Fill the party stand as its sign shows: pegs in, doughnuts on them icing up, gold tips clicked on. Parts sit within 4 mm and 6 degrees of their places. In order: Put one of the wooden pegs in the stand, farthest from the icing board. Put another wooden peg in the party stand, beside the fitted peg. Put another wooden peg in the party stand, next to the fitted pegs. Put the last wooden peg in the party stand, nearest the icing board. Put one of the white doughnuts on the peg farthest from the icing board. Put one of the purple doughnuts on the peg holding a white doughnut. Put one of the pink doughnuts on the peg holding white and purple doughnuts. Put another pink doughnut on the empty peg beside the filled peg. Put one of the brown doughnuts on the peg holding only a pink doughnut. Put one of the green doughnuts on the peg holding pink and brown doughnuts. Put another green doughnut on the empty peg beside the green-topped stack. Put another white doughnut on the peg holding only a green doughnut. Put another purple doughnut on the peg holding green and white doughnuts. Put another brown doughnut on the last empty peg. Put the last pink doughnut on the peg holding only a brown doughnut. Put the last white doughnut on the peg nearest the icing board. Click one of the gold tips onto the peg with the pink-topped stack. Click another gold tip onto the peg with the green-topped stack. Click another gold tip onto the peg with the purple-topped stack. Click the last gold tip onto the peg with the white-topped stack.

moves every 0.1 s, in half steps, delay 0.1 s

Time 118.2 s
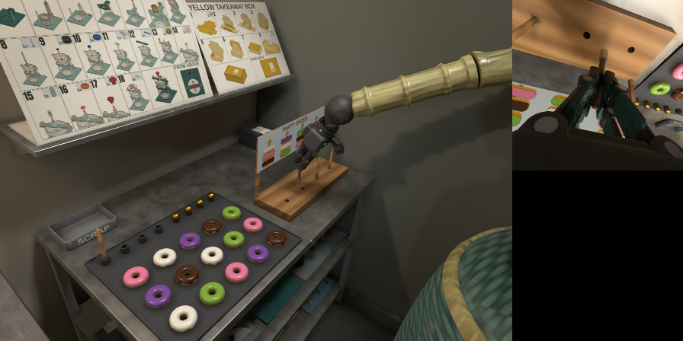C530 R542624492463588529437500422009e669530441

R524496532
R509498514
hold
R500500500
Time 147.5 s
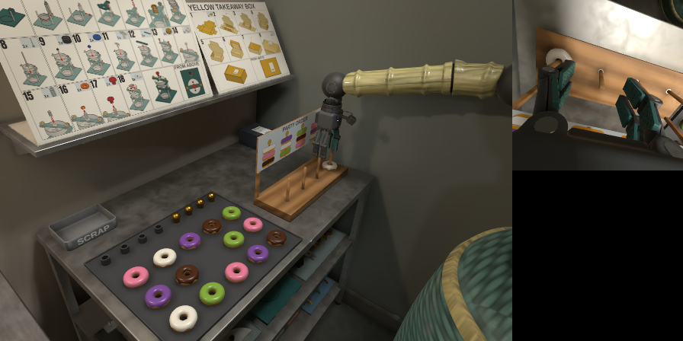C530 R565625514501600501437501422074e665546452

R447500410e483478493
R447500410e480478493
R447498410e476478492
R445498409e471476492
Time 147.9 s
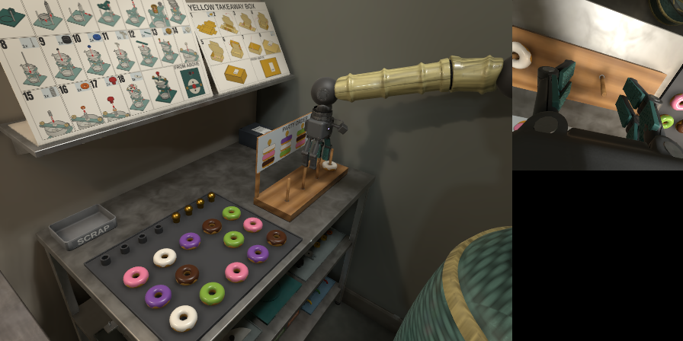C530 R552625492500600500437501422074e660539450

R445500409e469476492
R445500409e463476493
R447500410e461478492
R447500410e457478491
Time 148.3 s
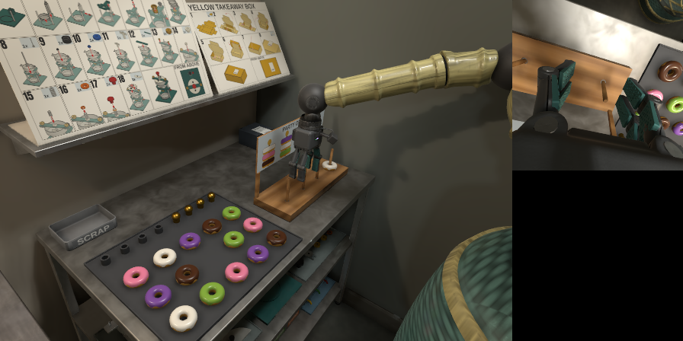C530 R540625472500600500437501422074e652534448

R447504410e453478491
R447510410e449480493
R448516411e444484492
R450524412e440486491
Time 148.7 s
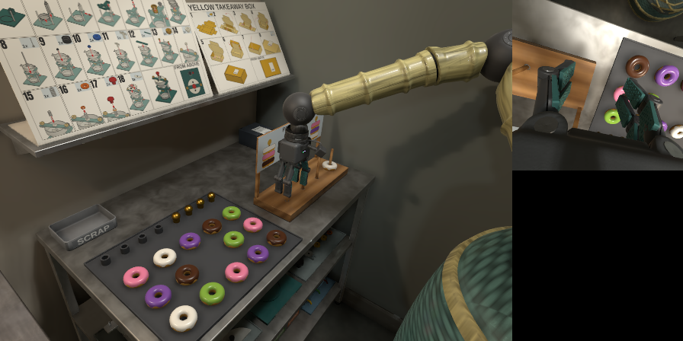C530 R529626455500600501437501422074e644530446

R449528414499502502500e437488492
R449530414e433490491
R450534415e428494490
R451536418e427496489
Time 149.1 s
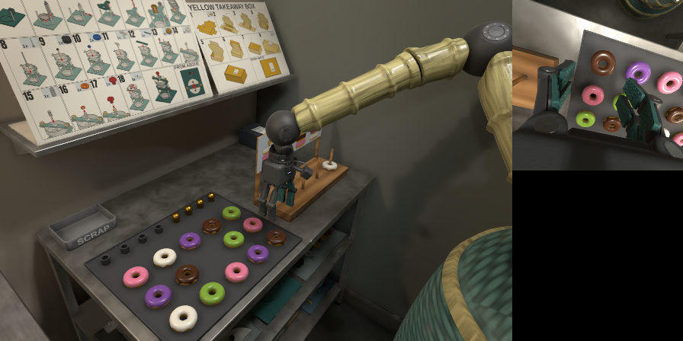C530 R517634433500600501437500422074e625526443

R454540423e427500489
R460544432e430506491
R472544450e443510494
R483538473e464512499
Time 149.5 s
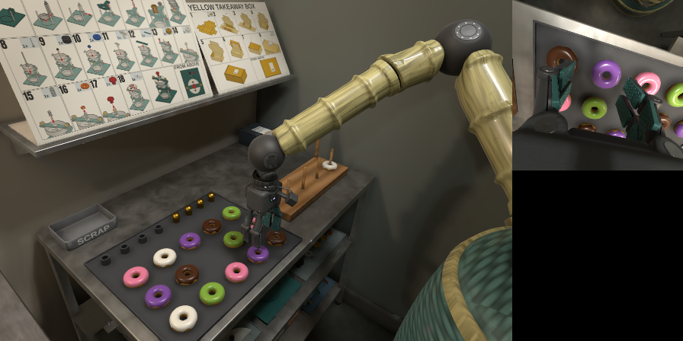C530 R508643419500600500437500422074e610526441

R493524490
R500510497
hold
hold
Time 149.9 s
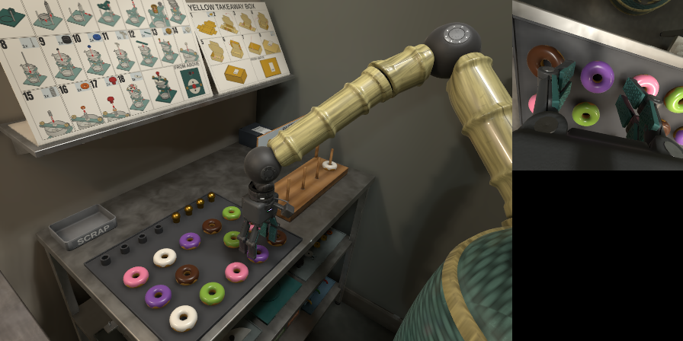C530 R507647417500600500437500422075e607528441

hold
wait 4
R499518502
R499536502
R499540502
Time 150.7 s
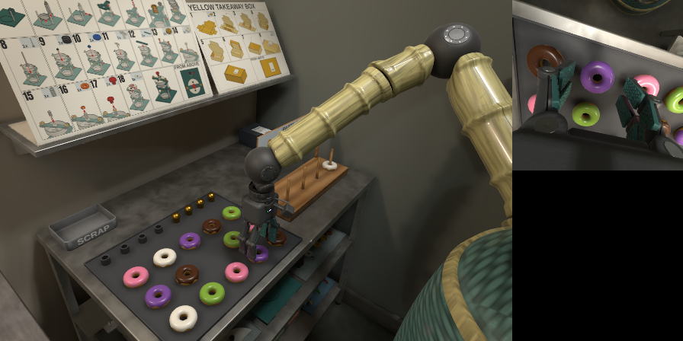C530 R507648418499600500437500422074e607528441

R502532501e487516508
R501516498
hold
R500500500
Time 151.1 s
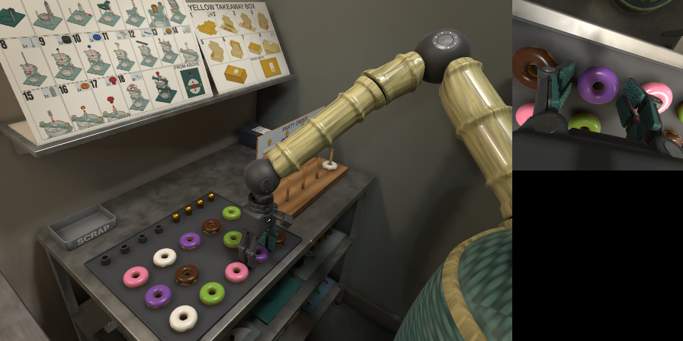C530 R507655418500600500437500422075e604531443

hold
hold
hold
R500498500500500500474
hold
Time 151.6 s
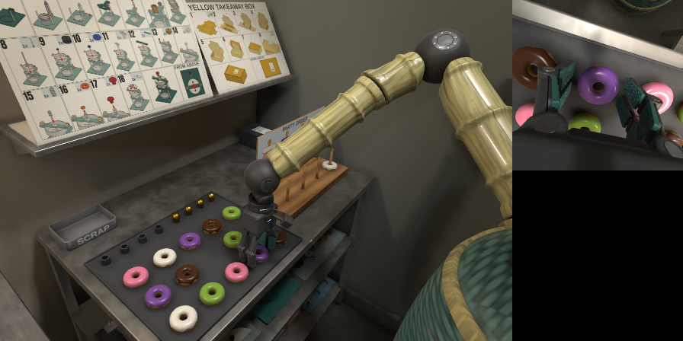C530 R507655418499600500437500422074e604531443

hold
hold
hold
hold
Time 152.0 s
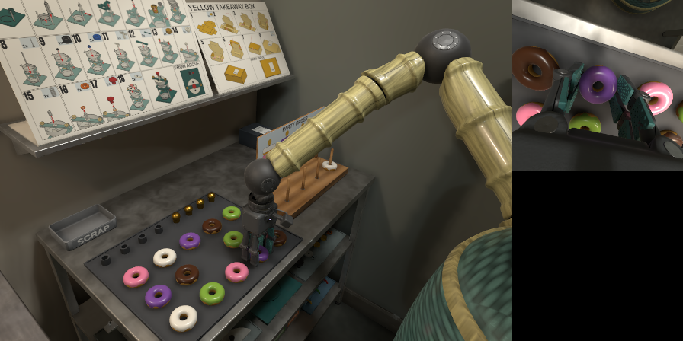C530 R507655418499600500437500422052e604531443

R500490500
R500472500
R504450508e528484495
R515430523e550480499
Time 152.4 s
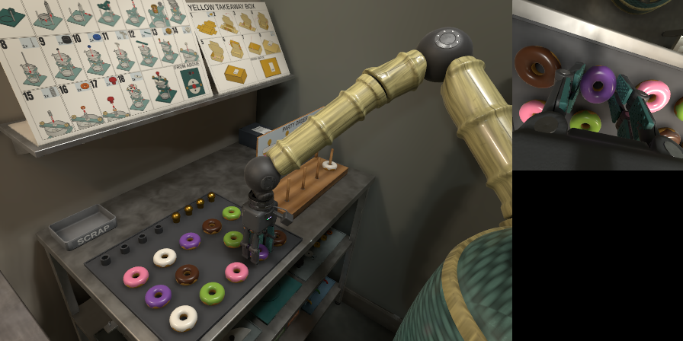C530 R507652418500600500437500422049e605529442

R528426547e566482503
R540436568e577492509
R548450581e582502512
R551458586e579506513
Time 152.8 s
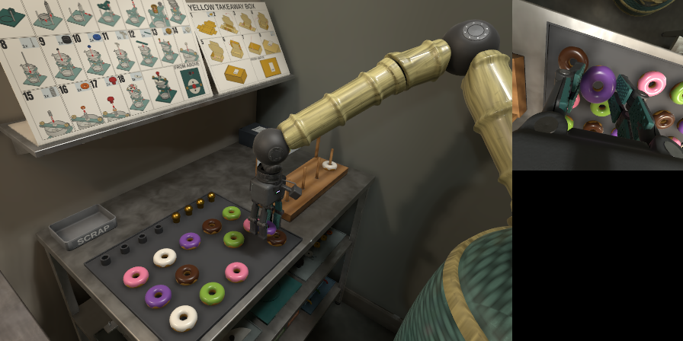C530 R514636430499600500437499422049e624526443

R551462586e573508511
R552464589e570510509
R553468590e566514508
R552474592e561516507
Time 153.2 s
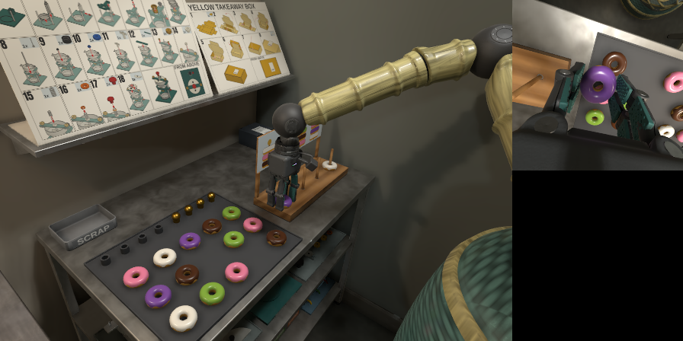C530 R525629447499600499437499422049e637528445

R552482592e556518508
R554490593e550520509
R555496594e547524509
R554500593e543526509
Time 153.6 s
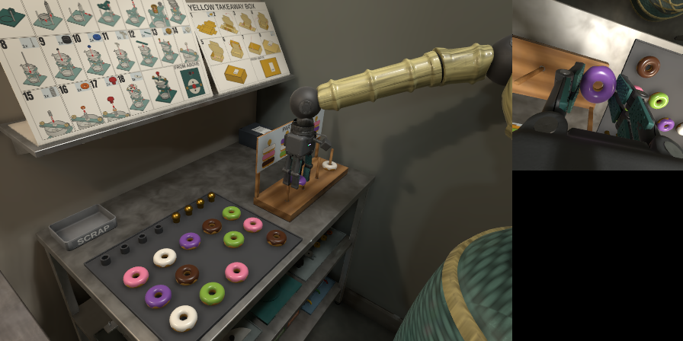C530 R537624468499600499437499422049e650532447

R554500593e540526509
R554500593e536524508
R555500594e531524508
R554500593e527524507
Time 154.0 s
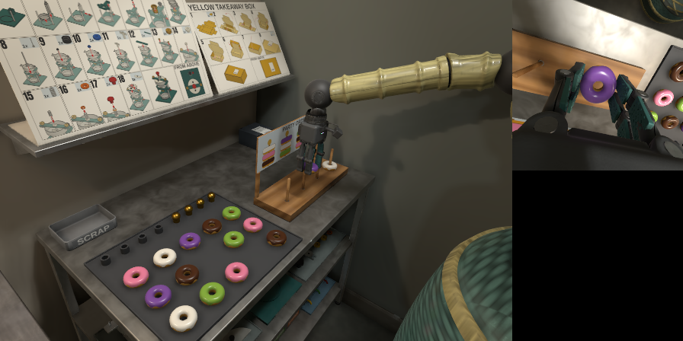C530 R551624491499600499437499422049e661540450

R554500593e523524509
R554500593503498500500e519522508
R554500596e514522508
R554500593e507524510
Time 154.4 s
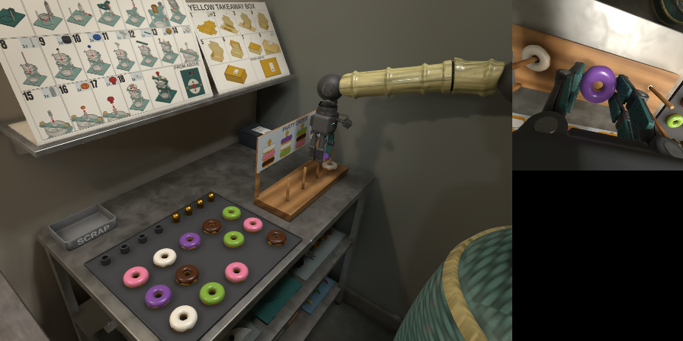C530 R562624509499600499437499422049e665544451

R551498591e503522510
R548500584e497520510
R540500571e496518509
R527498549
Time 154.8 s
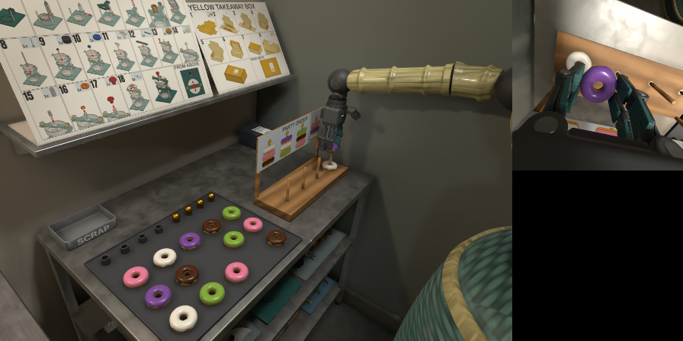C530 R574624529499600499438499422049e666550454

R513498527
R504498508
hold
hold
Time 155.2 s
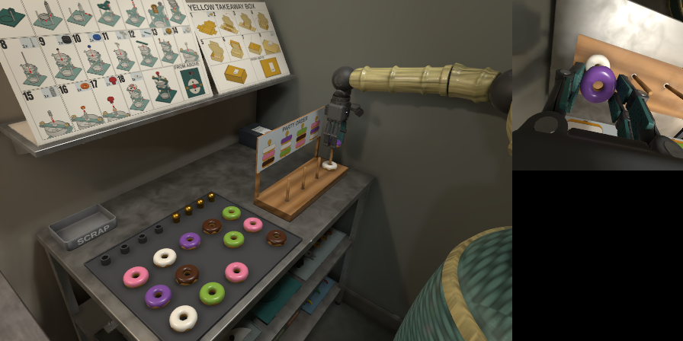C530 R579624537500600500437500422049e665551455

hold
hold
R498498499
hold
R498498499
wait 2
R498512499
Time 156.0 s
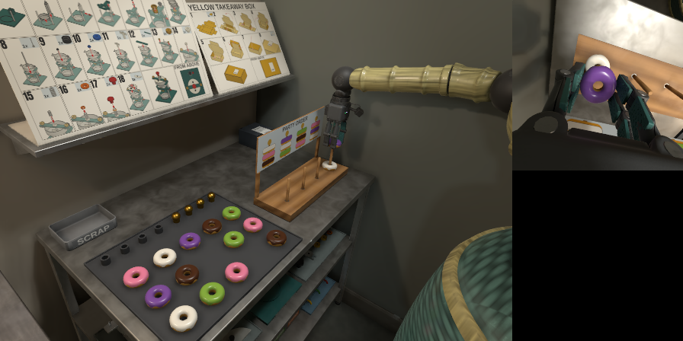C530 R578624536500600500437500422049e665551455

R498528499
R498542499
R498550499
R500558497e505526511
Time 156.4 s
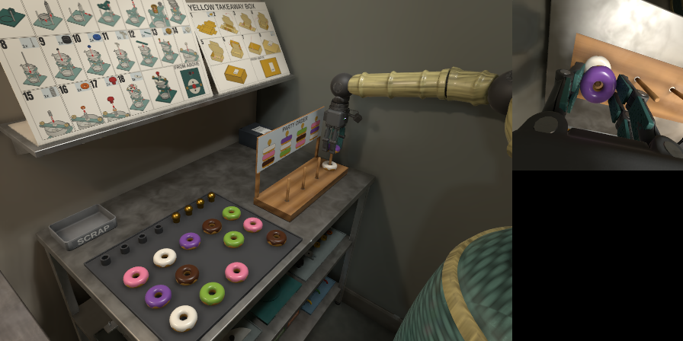C530 R578631536500600500437500422049e665553455

R500560497e505528511
R500548500
R498530499
R498512499
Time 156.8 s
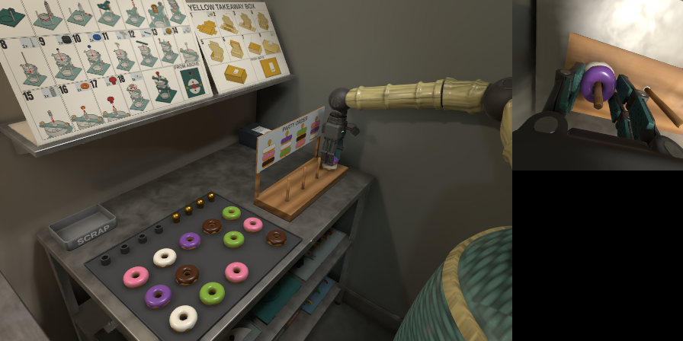C530 R578643536500600500437500422049e665558458

hold
hold
R500502500500500500525
hold
hold
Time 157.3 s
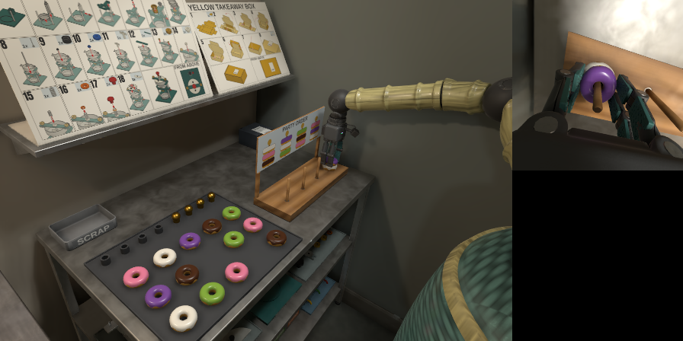C530 R578644536500600500437500422050e665558458

hold
hold
hold
R498484499
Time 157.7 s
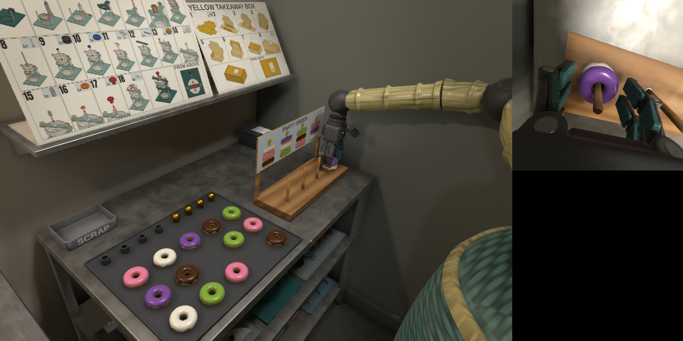C530 R578644536500600500437500422074e665558458

R498460499
R498438496e504480491
R494426491e505478489
R480434476
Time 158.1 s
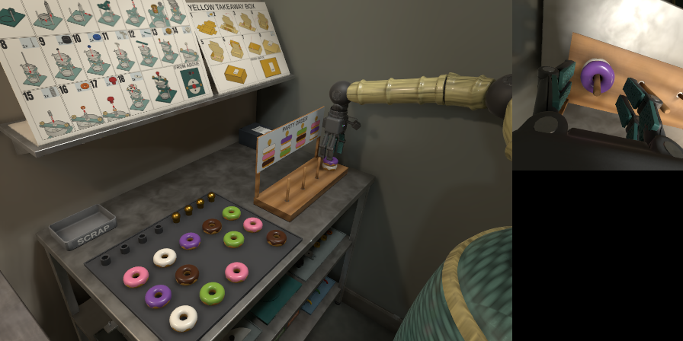C530 R578634536500600500437500422074e665555457

R457448450
R439468427
R431484418e481474492
R429496417e479480495
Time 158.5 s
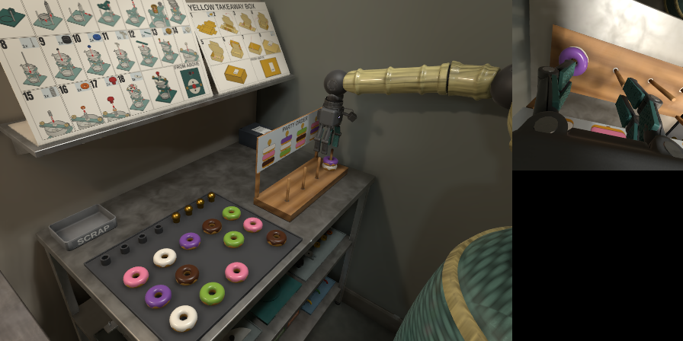C530 R566625522500600501438500422074e663547453

R430500415e475478494
R427498413e469478495
R427498413e464478496
R429500414e460476494
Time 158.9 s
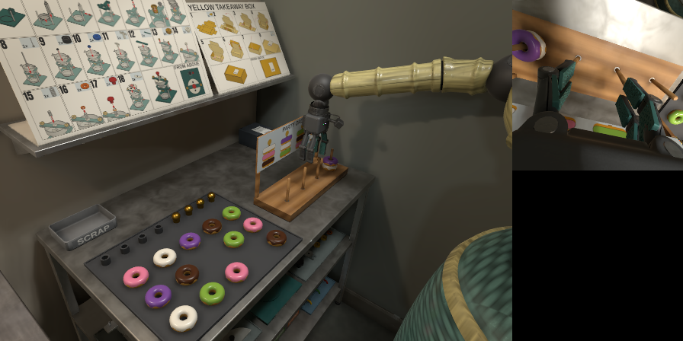C530 R552624505500600501437501422074e658543452

R429500414e456478493
R429498414e453480493
R429498414e450480494
R429500414e446480493
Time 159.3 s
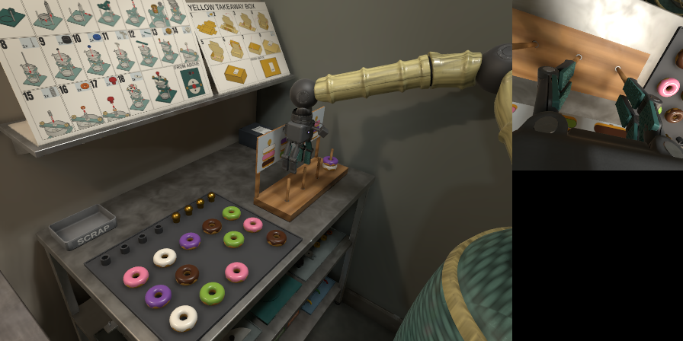C530 R536625487500600501437501422074e648538451

R429502414e443480491
R430508415497502500500e438484490
R431520418e434490492
R434536423e432498495
